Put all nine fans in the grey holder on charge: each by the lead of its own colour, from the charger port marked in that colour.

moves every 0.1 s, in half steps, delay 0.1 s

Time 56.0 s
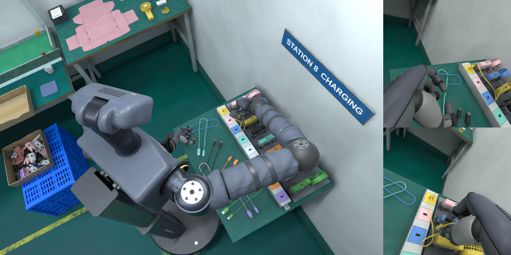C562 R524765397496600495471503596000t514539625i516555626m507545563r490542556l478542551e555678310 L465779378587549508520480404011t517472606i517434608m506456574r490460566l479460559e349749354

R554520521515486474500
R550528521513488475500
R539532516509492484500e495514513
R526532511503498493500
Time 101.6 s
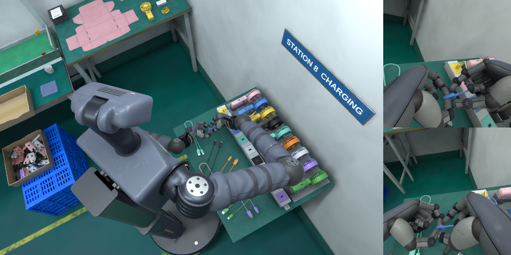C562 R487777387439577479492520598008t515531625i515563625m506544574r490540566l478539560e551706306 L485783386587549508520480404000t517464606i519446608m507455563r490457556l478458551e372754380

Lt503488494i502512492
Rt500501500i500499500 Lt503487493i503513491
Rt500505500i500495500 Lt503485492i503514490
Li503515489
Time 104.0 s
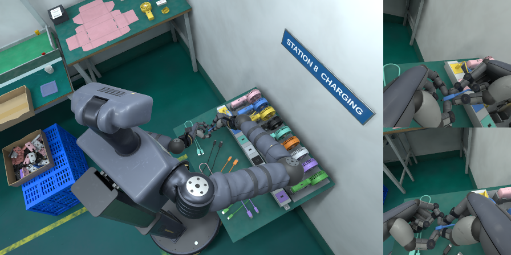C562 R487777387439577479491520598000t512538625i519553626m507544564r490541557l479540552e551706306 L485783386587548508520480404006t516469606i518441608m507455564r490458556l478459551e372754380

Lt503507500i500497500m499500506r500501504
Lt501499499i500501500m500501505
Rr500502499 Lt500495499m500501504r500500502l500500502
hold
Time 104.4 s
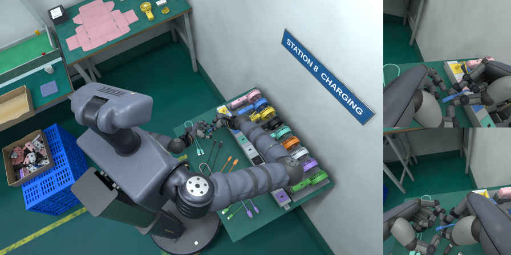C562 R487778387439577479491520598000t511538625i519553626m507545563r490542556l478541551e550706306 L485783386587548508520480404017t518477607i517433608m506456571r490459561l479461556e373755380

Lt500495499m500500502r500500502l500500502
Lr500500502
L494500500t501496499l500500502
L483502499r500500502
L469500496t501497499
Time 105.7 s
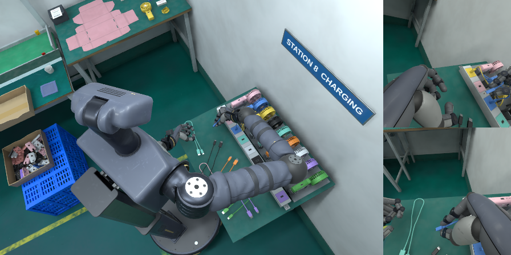C562 R494770391447583481489516598000t511538625i519553626m507545563r490543556l478541551e552700307 L464779382587549508520480404011t518472606i517434608m506457574r490459566l478461559e353747382

R549480538515486469500e501464524
R549486538515486469500
R548490535515486469500
R548494535514486471500
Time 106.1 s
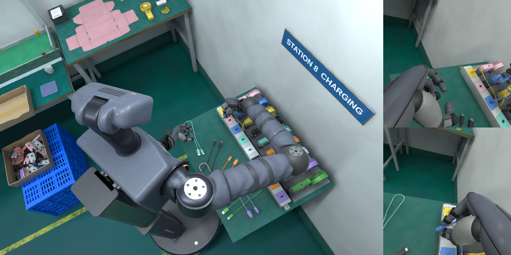C562 R506766400469594486481509598000t511538625i519553626m507545563r490543556l478541551e552693312 L463779382587549508520480404011t518472606i517434608m506457574r490459566l478461559e353746382

R548498535514486471500
R548502535515486469500
R547506537515486469500
R547510537514486471500e492494520
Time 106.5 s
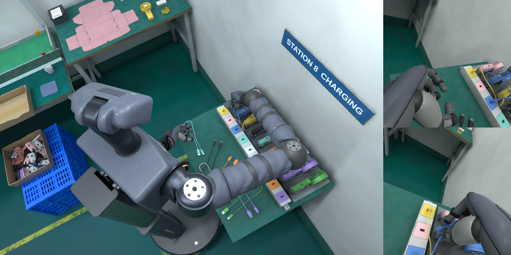C562 R517765408492600494472503596000t511538625i519553626m507545563r490543556l478541551e551691316 L463779382587549508520480404011t518472606i517434608m506457574r490459566l478461559e353746382

R546520535514486471500
R541528530513488475500
R533536520506494485500
R522530514503498493500
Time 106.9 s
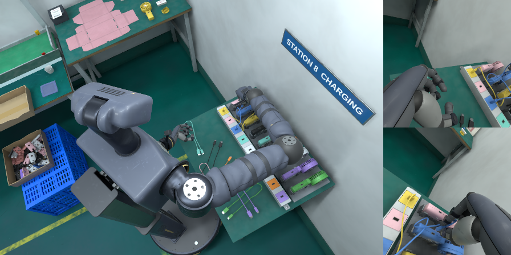C562 R528770416513599505462501593000t511538625i519553626m507545563r490543556l478541551e549692320 L463779382587548508520480404011t518472606i517434608m506457574r490459566l478461559e353746382

R510516506
hold
hold
hold
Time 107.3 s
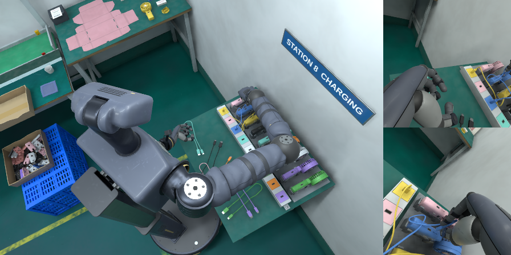C562 R531774418516598506462501592000t511538625i519553626m507545563r490543556l478541551e548695322 L463779382587549508520480404011t518472606i517434608m506457574r490459566l478461559e353746382

hold
R502506501502514505500
R502510501503528508500
R501512498503532508500
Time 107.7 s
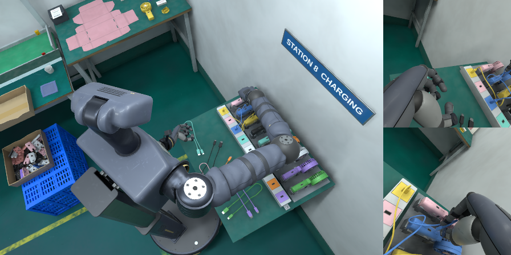C562 R531774418515599506465499594000t511538625i519553626m507545563r490543556l478541551e548695321 L463779382587548508520480404011t518472606i517434608m506457574r490459566l478461559e353746382

R501510498503532508500
R501510498504534510500e499520491
R503512499503532508500e498518495
R502514501504526506500e496522494
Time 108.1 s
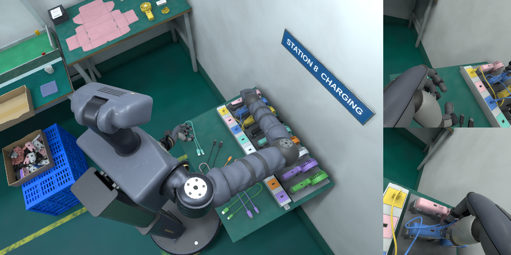C562 R531776418510599505490496599000t511538625i519553626m507545563r490543556l478541551e548698320 L463779382587548508520480404011t518472606i517434608m506457574r490459566l478461559e353746382

R501514503502518505500e494522498
R501510498501510503500
hold
R500500500
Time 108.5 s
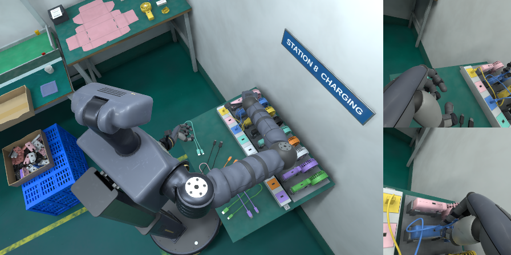C562 R532779418507600506504494600000t511538625i519553626m507545563r490543556l478541551e547702319 L463779382587548508520480404011t518472606i517434608m506457574r490459566l478461559e353746382

hold
hold
R500502500
R501506503
R501508503
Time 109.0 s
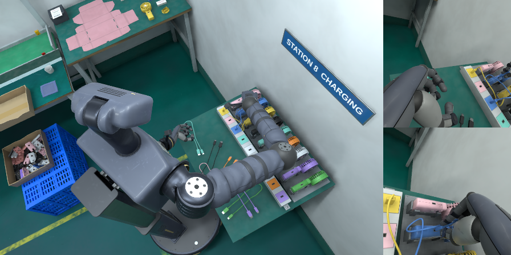C562 R532779418507600506505494600000t511538625i519553626m507545563r490543556l478541551e547703319 L463779382587548508520480404011t518472606i517434608m506457574r490459566l478461559e353746382

R501508503
R502508501
R501508498
R499508497
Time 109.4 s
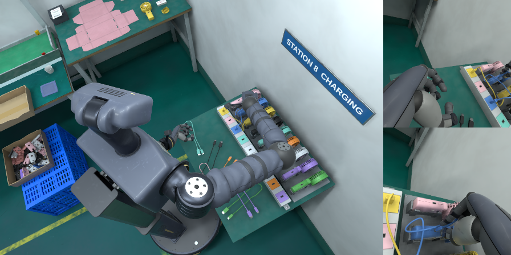C562 R532781419507600506504493600000t511538625i519553626m507545563r490543556l478541551e546703319 L463779382587548508520480404011t518472606i517434608m506457574r490459566l478461559e353746382

hold
hold
R501506498497504501500t506518494i501484493
R503506499497506501500t506524491i502477490
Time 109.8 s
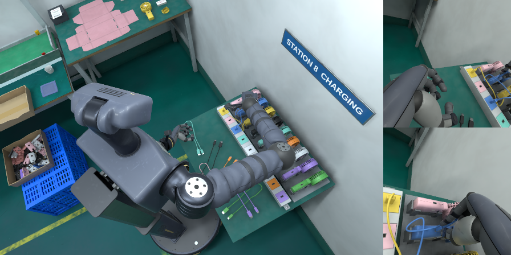C562 R532781419507600506504493600000t511538625i519553626m507545563r490543556l478541551e546704319 L463779382587548508520480404011t518472606i517434608m506457574r490459566l478461559e353746382

R501508498500508500500t506525490i501477489
R500512496500508500500i501476489
R502514494
R502514494
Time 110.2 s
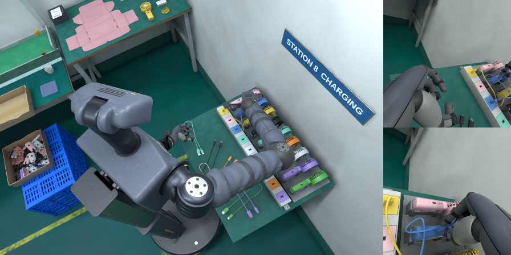C562 R532781419507600506510493599000t508540624i518552626m507545563r490543556l478541551e546705319 L463779382587548508520480404011t518472606i517434608m506457574r490459566l478461559e353746382

hold
hold
hold
R502514494498502499500t511532485i506468483
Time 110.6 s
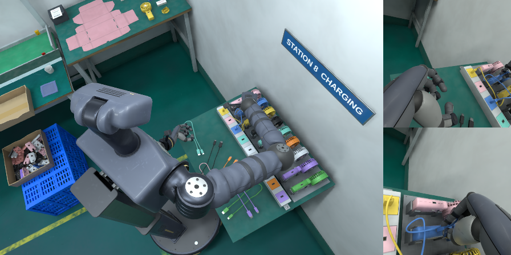C562 R532781418507600506510493599000t507540624i517552626m507545563r490543556l478541551e546705319 L463779382587548508520480404011t518472606i517434608m506457574r490459566l478461559e353746382

R502514494498504499500t511534483i506466480
R503518493498506499500t512534483
R503520493498506499500
R502522490i506468481
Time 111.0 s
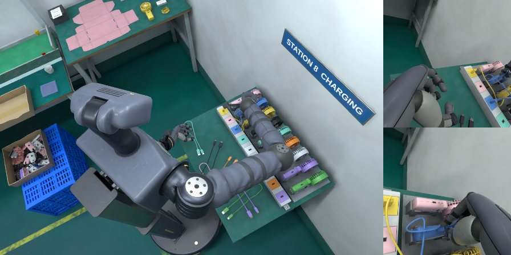C562 R532782418507600506513493599000t505542623i518550625m507545563r490543556l478541551e545706319 L463779382587548508520480404011t518472606i517434608m506457574r490459566l478461559e353746382

R503524488
R503526488
R505528489
R505526487496500500500
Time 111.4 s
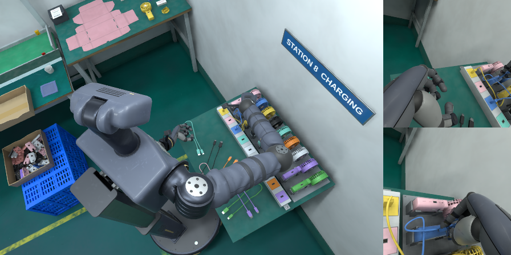C562 R531783418507599507514492599000t502544621i518548625m507545563r490543556l478541551e545708319 L463779382587548508520480404011t518472606i517434608m506457574r490459566l478461559e353746382

R505526487
hold
hold
hold
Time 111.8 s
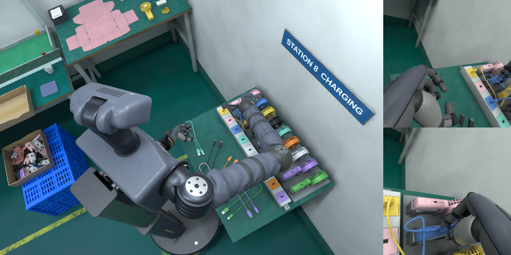C562 R531783418507600507514492599000t501545621i518548625m507545563r490543556l478541551e545708319 L463779382587548508520480404011t518472606i517434608m506457574r490459566l478461559e353746382

R506520490t516523491i504477487m500500499l500501500
R506516492t516517495i503482492
R506514492t515513497i502486494
R505510493t515511498i502489495
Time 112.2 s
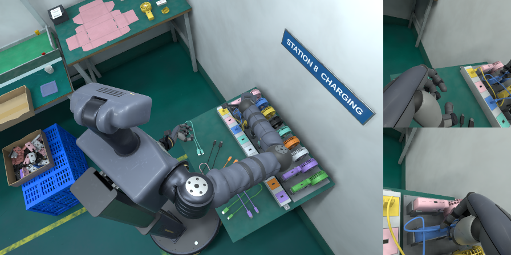C562 R531783418507600506514493599000t501545621i518548625m507545563r490543556l478542551e545708319 L463779382587548508520480404011t518472606i517434608m506457574r490459566l478461559e353746382

R506508496t515512499
R505504498t514511499i500491496
R501502498t512509499i497492497
R500500500t512508499m500500501
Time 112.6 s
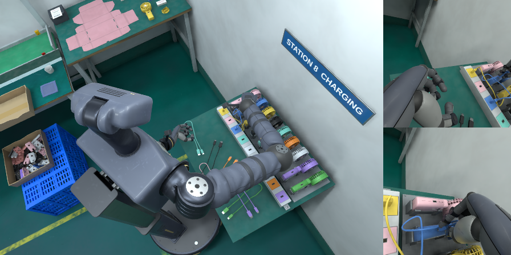C562 R532783418507600506515493599000t503544623i521549625m507545562r490543556l478542551e545707319 L463779382587548508520480404011t518472606i517434608m506457574r490459566l478461559e353746382

Ri500492497r500499501l501499500
Rt514509499l501499501
Rt514509499m500499501
Rm500499502r500500501
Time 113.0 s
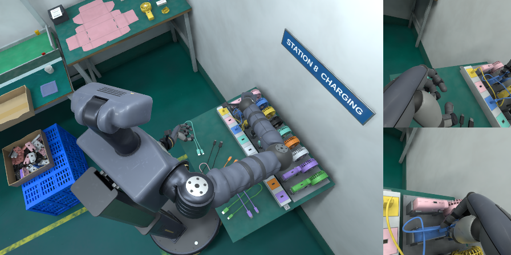C562 R531783419507600505514494599000t501542623i517549625m507545563r490543557l478541551e545707319 L463779382587548508520480404011t518472606i517434608m506457574r490459566l478461559e353746382

Rl500500501
Rt514508499i501494497
Ri501494498m500500501r500500501
Rt514507500i501496499m500500502r500499502l501499501
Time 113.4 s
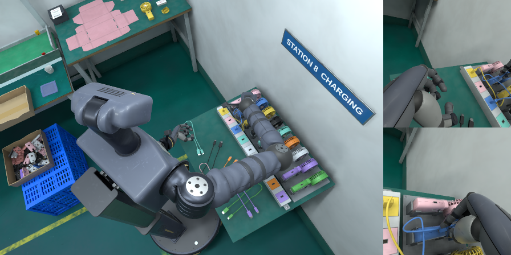C562 R531783419507600505514494599000t501542623i517549625m507544565r490543558l478541552e545707319 L463779382587548508520480404011t518472606i517434608m506457574r490459566l478461559e353746382

Rt513506501m500500503r500499502l501499502
R503502499500492500500t513505501i500497499m500500503r500499502
R503502499500486500500m500500503r500499502l500500502
R503502499500482500500r500499502l500500502
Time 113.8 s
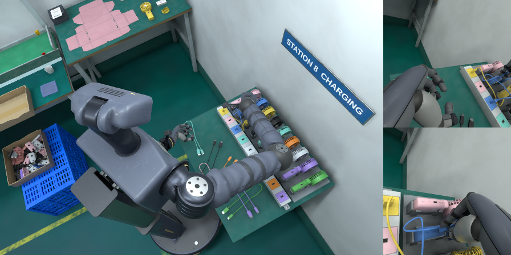C562 R531783419507600505512494599000t503541624i518549625m507544567r490541560l479540554e545707319 L463779382587548508520480404011t518472606i517434608m506457574r490459566l478461559e353746382

R503502499500482500500m500500502r500500502
R501502498500482500500m500500502r500500502l501499502e504478510
R501504498500482500500
R503502499500488500500t511506499m500500502
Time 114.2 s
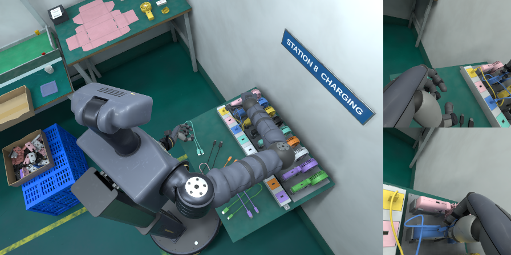C562 R531783418506600506499494600000t504540625i517551626m507544570r490541562l479540556e546703320 L463779382587548508520480404011t518472606i517434608m506457574r490459566l478461559e353746382

hold
hold
Rr500500501
hold
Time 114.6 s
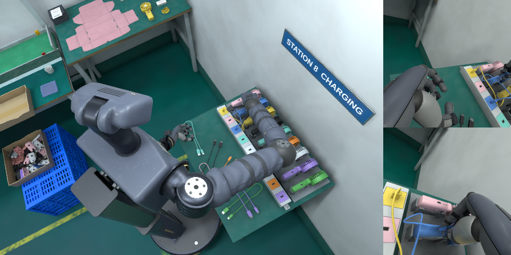C562 R532783418506600507493494600000t506538625i517551626m507544571r490541563l479539557e546701321 L463779382587548508520480404011t518472606i517434608m506457574r490459566l478461559e353746382

hold
R498502499498490499500
R498502499498480499500
R500504500500478500500
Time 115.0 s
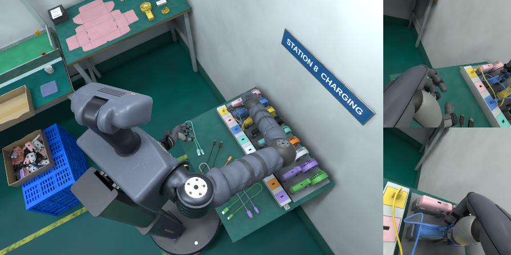C562 R531783418506600506490494599000t507538625i517551626m507544571r490541564l479539557e546701321 L463779382587548508520480404011t518472606i517434608m506457574r490459566l478461559e353746382

R500502500500478500500
R500502500500478500500
R500504500500476500500
R500502500499476502500
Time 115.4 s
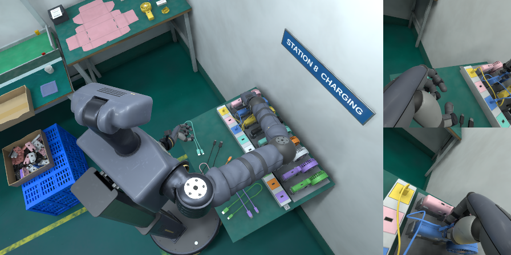C562 R531783418505600507474494596000t507537625i517552626m507544571r490541564l479539557e546699322 L463779382587548508520480404011t518472606i517434608m506457574r490459566l478461559e353746382

R501502498501478503500
R500502500502486501500
R500504500500496500500
hold
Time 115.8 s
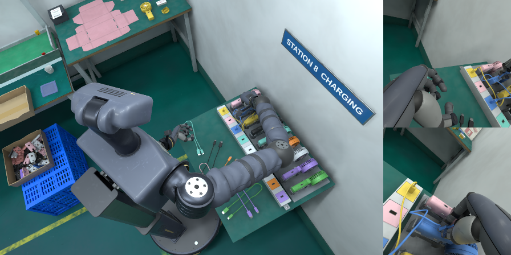C562 R531783418503600509460493591000t509537625i517552626m507544571r490541564l479539557e545704321 L463779382587549508520480404011t518472606i517434608m506457574r490459566l478461559e353746382

hold
hold
hold
R499506497
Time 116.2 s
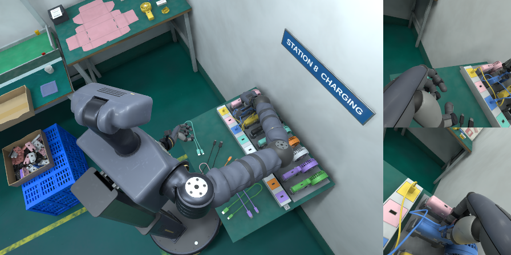C562 R531783418503600508460494591000t509537626i517552626m507544572r490541564l479539557e545704321 L463779382587548508520480404011t518472606i517434608m506457574r490459566l478461559e353746382

hold
R499508497
hold
hold
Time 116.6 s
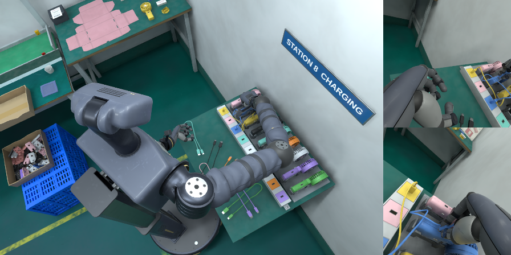C562 R531783418503600509460493591000t509537626i517552626m507544572r490541564l479539557e545704321 L463779382587548508520480404011t518472606i517434608m506457574r490459566l478461559e353746382

R501506498
R500504500
R500502500
R501500498
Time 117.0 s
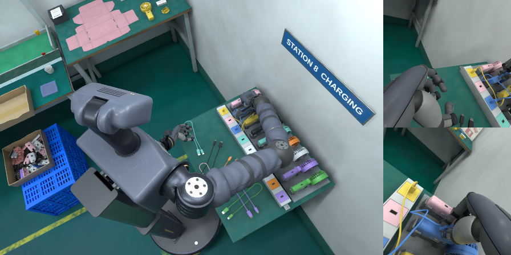C562 R531783418503600509460494591000t509537626i517552626m507544572r490541564l479539557e545704321 L463779382587548508520480404011t518472606i517434608m506457574r490459566l478461559e353746382

hold
hold
hold
R500498500
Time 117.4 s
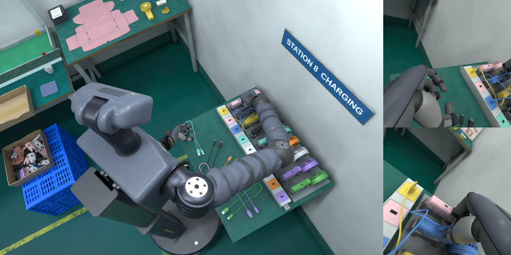C562 R531783418503600508460494591000t509537626i517553626m507544572r490541564l479539557e545704321 L463779382587548508520480404011t518472606i517434608m506457574r490459566l478461559e353746382

R500496500
hold
hold
hold
